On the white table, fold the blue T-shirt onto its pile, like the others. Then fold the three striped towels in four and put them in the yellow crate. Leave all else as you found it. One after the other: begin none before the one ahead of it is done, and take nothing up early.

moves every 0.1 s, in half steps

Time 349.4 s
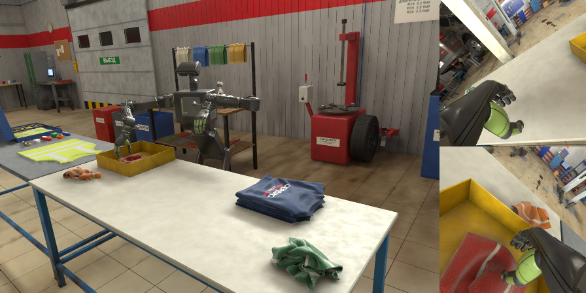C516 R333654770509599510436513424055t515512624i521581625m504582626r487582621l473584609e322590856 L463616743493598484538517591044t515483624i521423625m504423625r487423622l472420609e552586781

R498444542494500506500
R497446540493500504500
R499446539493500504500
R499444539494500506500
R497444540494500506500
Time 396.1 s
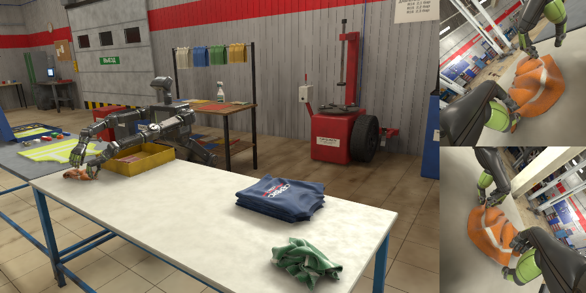C516 R264664746476597490500490401043t515518624i522576626m504576626r488576622l472578609e291613849 L294671717475597491591526533002t515467624i521451625m509449627r488453622l473451609e382621779

R499502499507508504500
R500506500
R501508501
R501508501
R503508503
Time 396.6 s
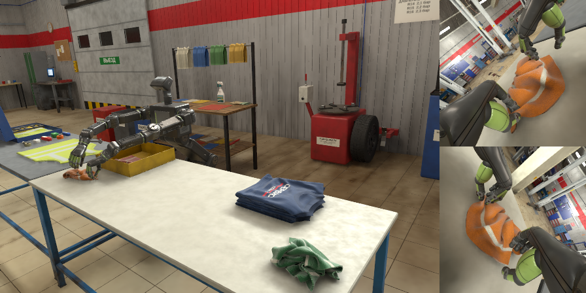C516 R263666746474596494496493400043t515518624i522576626m504576626r488576622l472578609e293613846 L294671717475597491591526533002t515467624i521451625m509449627r488453622l473451609e382621779

R503508503
R501506501
hold
hold
hold
R502506504
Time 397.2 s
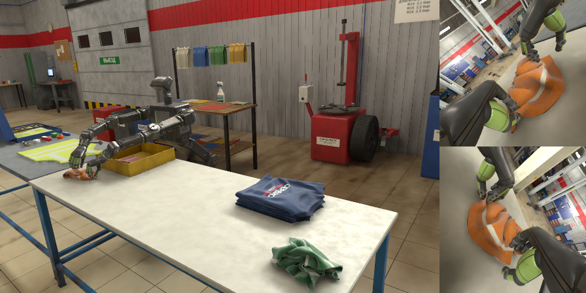C516 R263667745474596494496493400043t515518624i522576626m504576626r488576622l472578609e293614846 L294671717475597491591526533002t515467624i521451625m509449627r488453622l473451609e382621779

R503514506
R503518506
R503518506
R502518504
R502516504i499499499
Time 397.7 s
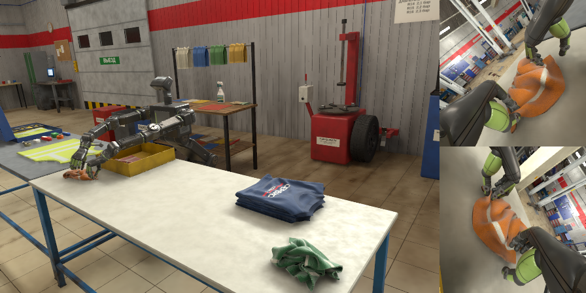C516 R263672746474596494496493400044t515518624i522576626m504576626r488576622l472578609e293617847 L294671717475597491591526533002t515467624i521451625m509449627r488453622l473451609e382621779

R502510504
hold
Ri500499500
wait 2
R501502501t500505500i501496500m500494499r500495500l500495500
R501502499
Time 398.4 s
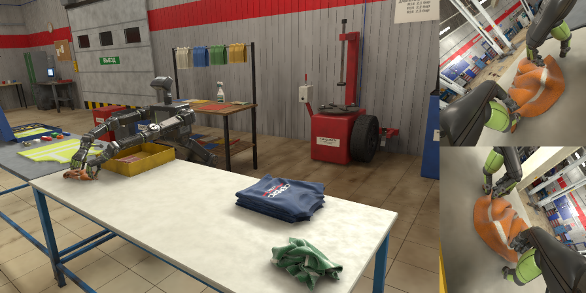C516 R263673746474596493496492400041t515519624i521575625m504574626r488575622l472577609e293618847 L294671717475597491591526533002t515467624i521451625m509449627r488453622l473451609e382621779

Ri500496500m500494499r500495500l500495500
R503502500t500503500i500496500m500495500r500495500l500495500
R503502497t500503500r500495500l500495500
R503502497t500503500i500497500m500496500r500495500l500495500
R503502497t500503500i500497500m500496500r500495500l500495500
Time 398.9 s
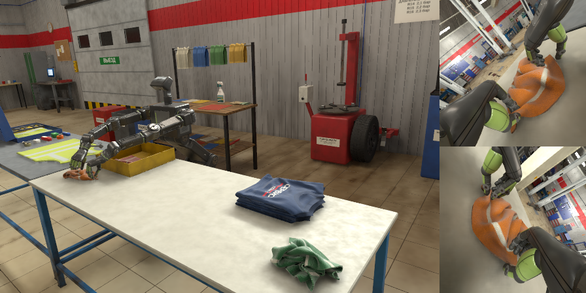C516 R263673745474596493496492400028t515525624i521569625m504566625r488566622l472568609e295618845 L294671717475597491591526533002t515467624i521451625m509449627r488453622l473451609e382621779

R503502497t500504500i500497500m500496500r500495500l500495500
Rm500496500r500495500l500495500
R504502498t500504500i500498501m500496500r500495500l500495500
R503502497t500504500i500498501m500496500r500494500l500495500
R503502497t500504500i500497500m500496500r500494500l500495500
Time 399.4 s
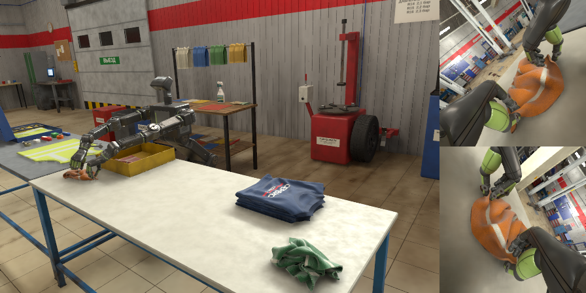C516 R263673744474596493496492400017t516529624i521564625m504559625r488558622l472560609e297618843 L294671717475597491591526533002t515467624i521451625m509449627r488453622l473451609e382621779

R503502497t499504500i500496500m500495500r500494500l500495500
Rt499504500i500496500m500495500r500494500l500495500
R503502500t500505500m500495500r500494500l500495500
R501502499t500505500i501497500m500495500r500495499l500495500
Rt500505500i501496500m500495500l501495500
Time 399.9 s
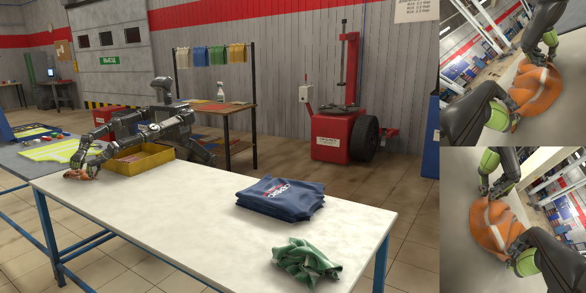C516 R263673742474596493496492400005t515535625i521559625m504552625r488549622l472552609e300618840 L294671717475597491591526533002t515467624i521451625m509449627r488453622l473451609e382621779

Rt500506500m500495500
Rt500506500i500496501m500495500r500499500
Rt500507499i500496500m500496499
Rt500509499i500494500
Ri500493499
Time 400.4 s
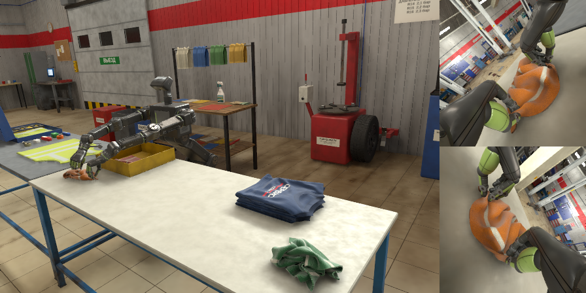C516 R263673742474596493496492400000t515539626i521555626m503550627r488547621l473549609e300618840 L294671717475597491591526533002t515467624i521451625m509449627r488453622l473451609e382621779

Rt500503499i500492498
Rt501513495i499492497m501494497
Rt503527489i498486494m501490495
Rt505539480i497480490m502487493
Rt505535481
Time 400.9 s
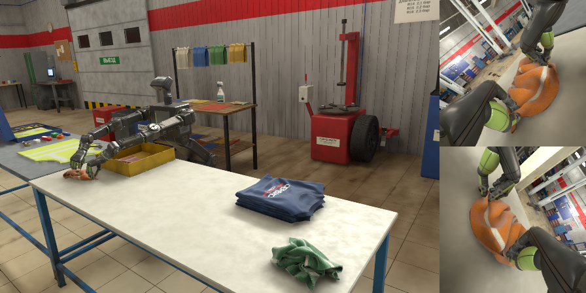C516 R263673742474596494496492400000t514548623i521551626m503546625r488547621l473549609e300618840 L294671717475597491591526533002t515467624i521451625m509449627r488453622l473451609e382621779

hold
Rt506529483
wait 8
Rt506524485
hold
hold
hold
hold
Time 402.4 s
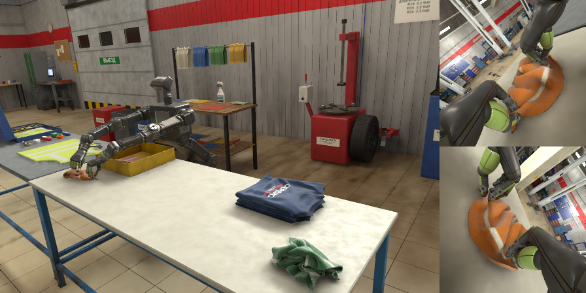C516 R263673742474596494496492400000t513555620i522549625m503546625r488547621l473549609e300618840 L294671717475597491591526533002t515467624i521451625m509449627r488453622l473451609e382621779

R503488508
R502474510
R502466510
R503466508
R503464508
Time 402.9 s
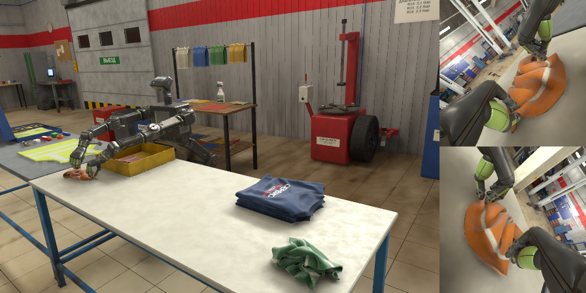C516 R263668743474596494496493400000t513556620i522549625m503545625r488547621l473549609e296615843 L294671717475597491591526533002t515467624i521451625m509449627r488453622l473451609e382621779

R502468510e493478507
R503480508
Rt502490504i498500500m501504500r500504500l500504500
hold
R501496501t502491503
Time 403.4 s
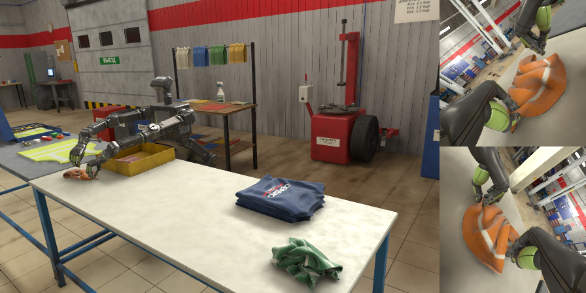C516 R263663745474596494496493400000t514554621i522551626m503548625r488550621l473552609e294612845 L294671717475597491591526533002t515467624i521451625m509449627r488453622l473451609e382621779

Rt502497501i499495498m501501499
Rt501497500i500495499
Rt501496500i500496499m500501500
Rt499491502i500499500m500502501
Rt499491502
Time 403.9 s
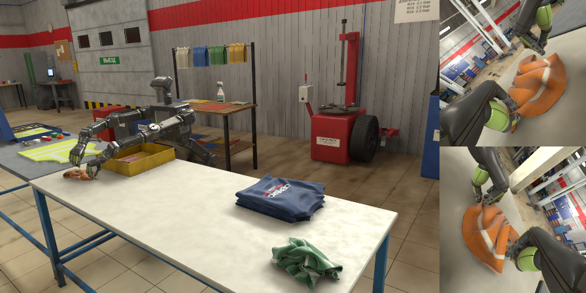C516 R263663744474596494496493400000t514553620i523551626m504548624r488551621l473553609e294612845 L294671717475597491591526533002t515467624i521451625m509449627r488453622l473451609e382621779

Rt499493501i501500500
R502500504499500499500t498490502i501503501m499505502r500503501l499502500
R503500508497498494500t497480503i502512503m499512503r499512501l499508501
R503500511495496490500t497468503i501523504m498522504r500517501l499518501
R503498511494494489500t497466502i501525502m498524503r500518500l500521500
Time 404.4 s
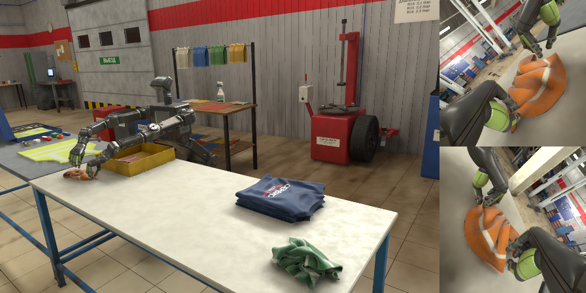C516 R263664746479597491498490400022t512529622i525567629m502564628r487565622l472566610e292613847 L294671717475597491591526533002t515467624i521451625m509449627r488453622l473451609e382621779

R502500513495496490500t500481500i501516500m501513499r501511499
R503500511495496490500t501492500i499507499m501509498r500509499l501508499
R503500511495494490500t501498501i498505498
R503498511495494490500t501500501i498504498m501503499
R502500510495496493500t501501501i498505498m501501500l500501500
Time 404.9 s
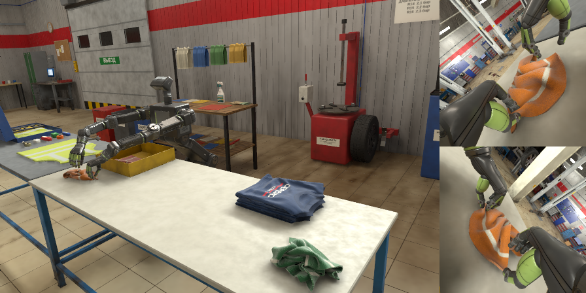C516 R264664748489598486501486401045t513516623i523576628m503576625r487576621l473578609e289615851 L294671717475597491591526533002t515467624i521451625m509449627r488453622l473451609e382621779

R502504507t501501501i499501498
R504506501499500499500
R503506500
R501506501t501501501i499499499
R503508503
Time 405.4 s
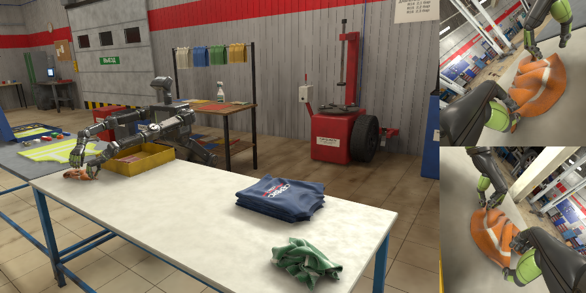C516 R264666748490598485501485401044t514517624i521576626m504576626r487576621l472578609e288617852 L294671717475597491591526533002t515467624i521451625m509449627r488453622l473451609e382621779

R503508503
R503508503
hold
R503500500
hold
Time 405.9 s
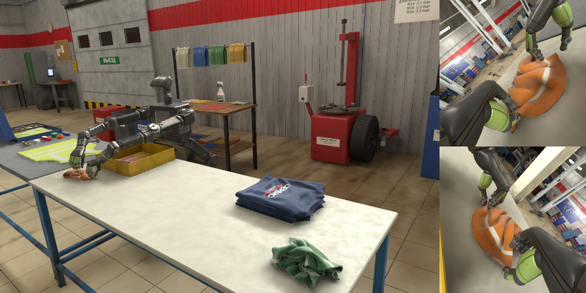C516 R264668748490598485501485401043t514518624i521576626m504576626r487576621l472578609e289618852 L294671717475597491591526533002t515467624i521451625m509449627r488453622l473451609e382621779

hold
hold
R503508503
R503520503
R501526501
R501524501
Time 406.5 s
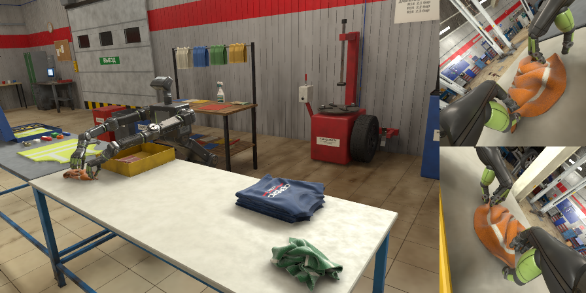C516 R264672748490598485502485401043t514518624i521576626m504576626r487576621l472578609e289620851 L294671717475597491591526533002t515467624i521451625m509449627r488453622l473451609e382621779

R503514503
hold
hold
R501506501t501499501
R501508501
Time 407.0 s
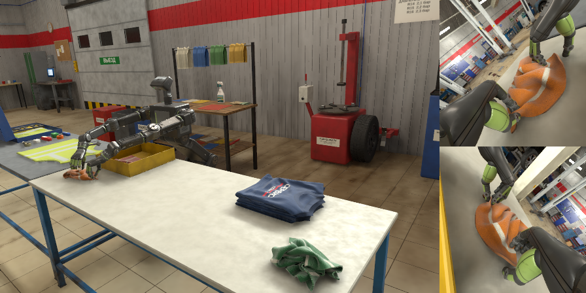C516 R264673748490598485501485401043t514518624i521576625m504576626r487576621l472578609e290621851 L294671717475597491591526533002t515467624i521451625m509449627r488453622l473451609e382621779

hold
Rt502500500
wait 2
R503508500t501511500i500488500m500488500r500488500l500489500
R503508497t501509499i500495499m500497499r500493500l500494500
R503508494t502522495i500489498m500494498r500494500l500494500
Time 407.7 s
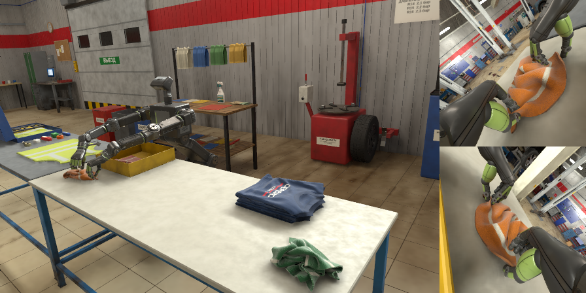C516 R264674748490598485501485401030t514524624i521569625m504569626r487569622l472571610e291621850 L294671717475597491591526533002t515467624i521451625m509449627r488453622l473451609e382621779

R503506494t504533488i499483495m501491497r500495500l500495500
R503502494t504531487i499483495m501489497
R503500497t502519492i499487496m500491498r500495500l500495500
R503500497t502514494r500496500l500496500
R503500497t501510496i500490497r500496500l500496500
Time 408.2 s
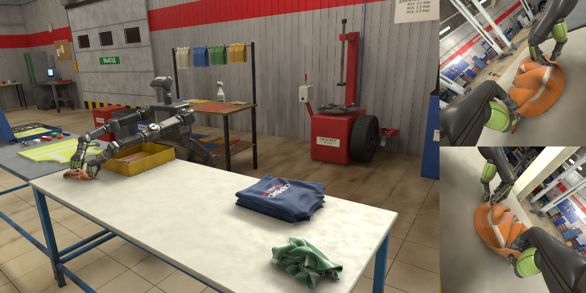C516 R264674746490598485501485401001t516545619i520561624m504561623r487562622l472564610e293622847 L294671717475597491591526533002t515467624i521451625m509449627r488453622l473451609e382621779

Rt501505499i500491498m500497500r500496500l500496500
R503500500t500500501i501494499m500498500
Rt500497502i500496499m500498500r500498500l500498500
Rt499495502i500497499m500499500r500498500l500498500
Rt499495502i500499500
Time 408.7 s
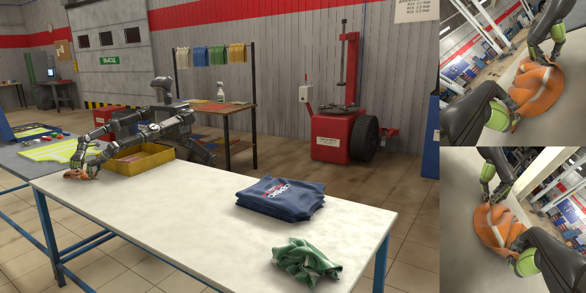C516 R264674745490598485501485401003t516542621i521560624m504560624r487558622l472560610e294622846 L294671717475597491591526533002t515467624i521451625m509449627r488453622l473451609e382621779

Rt499494502i500500501m500500501
Rt500495502i500501501m500501501
Rr500499500l500499500
Rt500498501
Rm500499500
R504500501t501508497i500495499m500497499r500499500
R504498498t502520492i500489497m500493498l500499500
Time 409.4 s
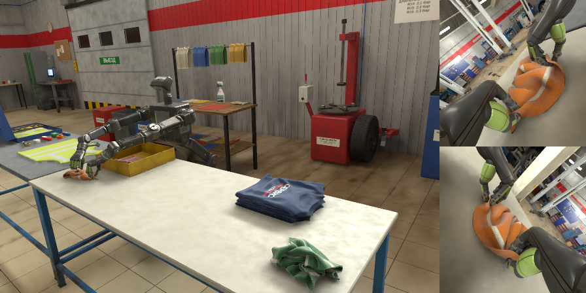C516 R264674745490598485501485401007t516538623i520559625m504560625r487556622l472558610e294622846 L294671717475597491591526533002t515467624i521451625m509449627r488453622l473451609e382621779

R503496497t504530485i500483493m501491496
Rr500499500
R503498503t503528485i499483493m500493497l500499500
Rt502524489i498485494m500494498r500498500l500498500
Rt501516493i497489496m500496499
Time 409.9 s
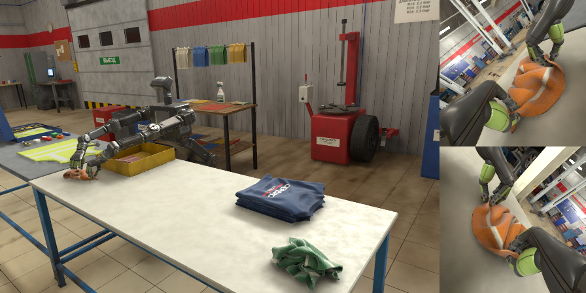C516 R264674745490598485501485401000t517542622i523558625m504556624r487554622l472556610e295621845 L294671717475597491591526533002t515467624i521451625m509449627r488453622l473451609e382621779

Rt500513495i497490497r500498500l501498500
Rt501517493i498487496m500495498
Rt501513495i500489497m500496499
Rt501514495i500489496r500499500
Rt502518492i499487495m500495498l500499500
Rt502522490i499485494m501493497r500499500
Rt503526488i499483493
Rt504530484i499481491m501492496
R503490506499502499500t503531484i498480491m500491496 L507490498499498501500e520508478
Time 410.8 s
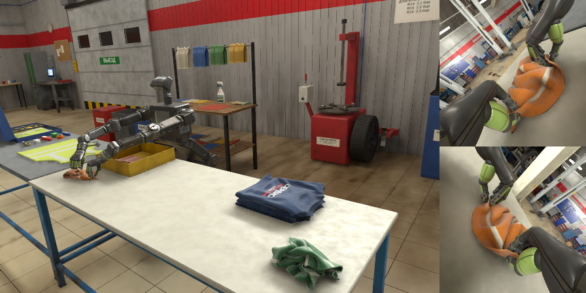C516 R264674745490598485501485401000t517542623i523558626m505556625r487552622l473554610e295621845 L294671717475597491591526533002t515467624i521451625m509449627r488453622l473451609e382621779

R505480510496506496500r500499500 L511482500e556520457
R506472511493506496500t503526487i494484493m500492496l500499500 L517482508500496503500e564520448
R508468512493506496500t503517492i494490496m500493497r500498500l500498500 L519482512e552512464
R505464513493506496500t502511496i495492498m501495499 L514472508500496503500
R505472515493506496500i498491497 L513474507500494503500
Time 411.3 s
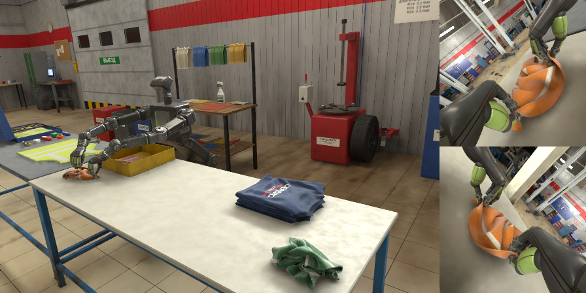C516 R264667747492598480495480402000t513544622i522556625m503556625r487550622l473552610e287619853 L296666717474596490589528536002t515467624i521451625m509449627r488453622l473451609e396624768

R506466514491510498500m501494498 L513468507499494504500
R508462515491514498500i499490496e477472528 L517464508497492506500
R509458517489514498500 L520460508497490506500
R511458518489514498500 L522458509497490506500
R511458518489514498500 L519458509499490504500
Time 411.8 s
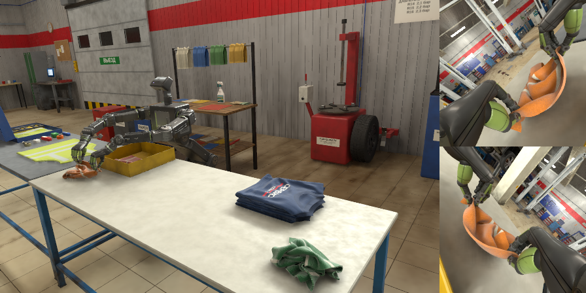C516 R266657750491596472484471406000t513543623i522556626m504556626r487550622l473552610e281612863 L300656718471594485584533542002t515466624i521451625m509449627r488453622l473451609e407621762

R509460517489514498500 L517460508499490504500
R509458517490516499500 L517458508497490506500
R509460517490516499500 L519460509497490506500
R506470511493510499500 L513470507
L506486503500498500500
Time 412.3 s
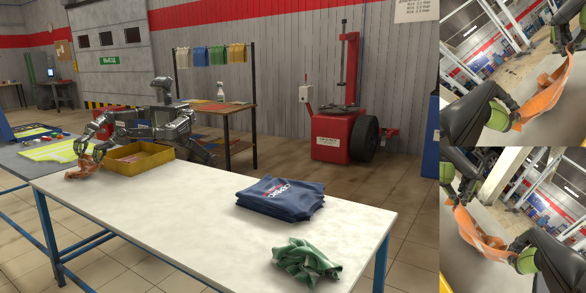C516 R267647754488593464472462412000t513543623i522556626m504557626r487550622l473552610e278609870 L304646720468593481579537548001t515466624i521451625m509449627r488453622l473451609e413618759

R501498501 L503496500500498500500
hold
hold
hold
hold
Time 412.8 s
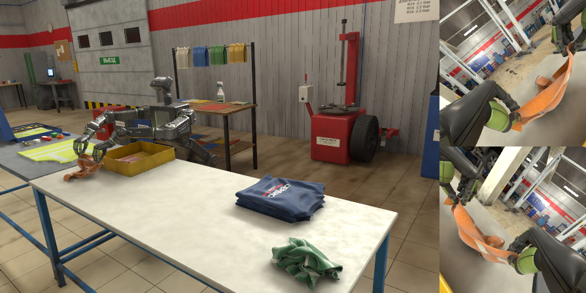C516 R267647754488593465471463412000t513543623i522556626m504557626r487550622l473552610e278609870 L304646720468593480579537549001t515466624i521451625m509449627r488453622l473451609e413618759

hold
L501498501
hold
hold
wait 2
R503474506496508502500 L504474501497496503500e501486499
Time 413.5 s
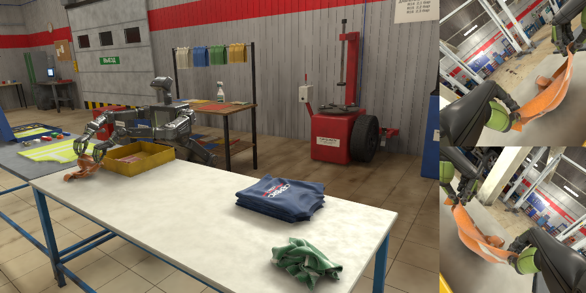C516 R267647754488593465471463412000t513543623i522556626m504557626r487550622l473552610e278609870 L304646720468593480579537549001t515466624i521451625m509449627r488453622l473451609e413618759

R503450508492512503500 L506450500495490506500e507480498
R502436510490514505500 L507438501495488509500e503478497
R502440510492514503500 L507442501495488509500
R502442507492514503500 L507442498493488507500
R502440507493514505500 L506442497493490507500
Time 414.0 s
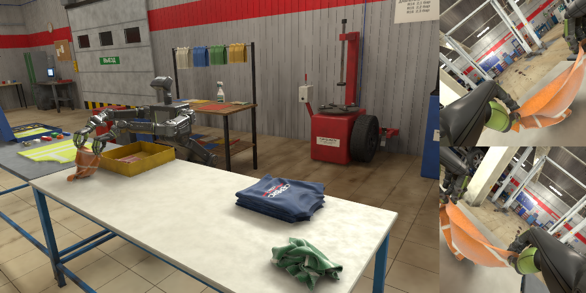C516 R267633755481589459462455419000t513543623i522556626m504557626r487550622l473552610e277604872 L305632719465589472571545554001t515466624i521451625m509449627r488453622l473451609e415612758

R500440508493514505500e503476500 L506442497495490506500
R500440508490512505500e503476497 L507442498496488507500m496514492
R502440507492510506500e503480500 L504440501493490507500
R502440504493508505500e505476494 L504440501492494506500
R500438503493506505500 L504440498495496506500
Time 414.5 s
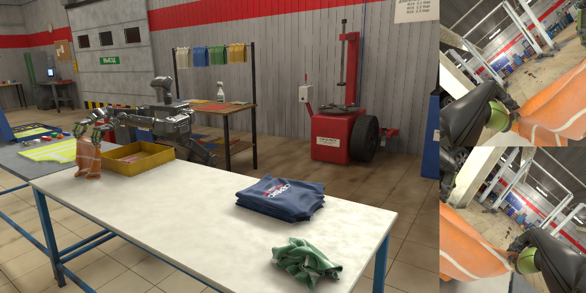C516 R266617756473585455456448427000t512543623i522556626m504557626r487550622l473552610e278598873 L306616718462585464563552558001t514466624i521451625m506449627r488453622l473451609e415606758

R499438504493506505500 L504438498495496506500
R500440503493506505500t504514495i498489496m500493497 L503440500493496505500
R500438503493506507500t505518492i498487495m501492496 L504438498492494506500e490472505
R500438503493506507500t505521490i498485494m501491496 L504438498493494507500e497472506
R500438503493506505500t506524488i498483493m501489495r500499500 L506438497493496507500
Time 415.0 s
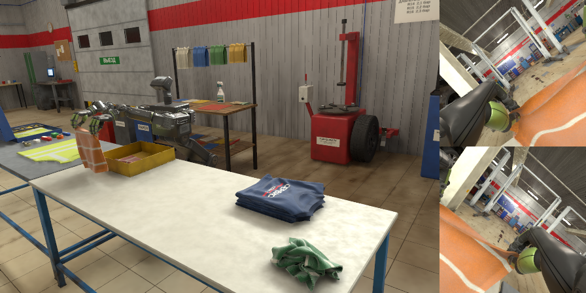C516 R266600756466581451455441433000t513544623i522556626m504557626r487550622l473552610e279592872 L306599718458581458557559557001t514466624i521450625m506448627r488453622l473451609e413599760

R499440504493506505500t506527486i498482492 L506440497493496505500
R499438504493506505500t507530483i497480491m501488494 L504440496493494505500
R499440504493506505500l500499500e511474494 L503438497493494507500
R499438504492506506500i494482491e511472494 L504438498493494507500
R499438504493506507500i496481491 L506438497492494506500
